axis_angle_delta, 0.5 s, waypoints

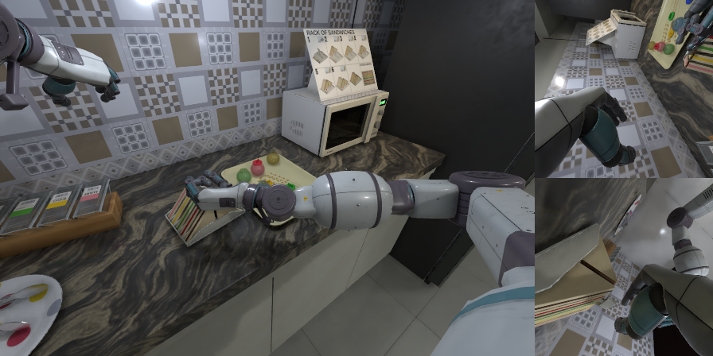R 743 -176 164, 100 4 8, -5 100 4, 15, tips 21 33 153, 23 83 155, 8 55 93. L 878 8 391, 78 20 -59, -24 97 0, 56, tips 22 -20 153, 30 -96 155, 6 -96 154. Base. Head -34 35. Camera 207 -50 522, 68 -46 -57, -56 -83 0

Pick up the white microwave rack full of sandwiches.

right position: 1.2 0.2 -3.9; rotation: 0.09 0.17 -0.98 0.1; gripper: 1.6; thumb: 0.0 0.0 0.0; index: 0.0 0.0 0.0; middle: 0.0 0.0 0.0
left position: 0.1 0.0 -0.1; gripper: 5.6; thumb: 0.0 0.0 0.0; index: 0.0 0.0 0.0; middle: 0.0 0.0 0.0
base: 0.0 0.0 0.0
